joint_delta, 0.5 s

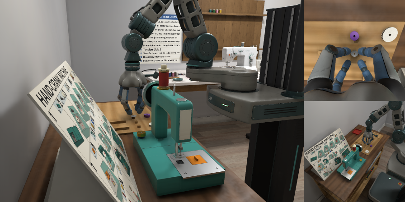R joints 36 -40 16 131 0 33 -41, 486 -79 49, 0 0 -100, 71 71 0, 34, tips 0 -27 158, 27 0 157, 0 27 158, -27 0 158. Torso joints 580. Base. Camera 657 812 324, -26 -93 -26, -96 27 0

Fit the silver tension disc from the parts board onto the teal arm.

R498501527503500469500488t500506499i495500500m500493499r506500500 B500500500
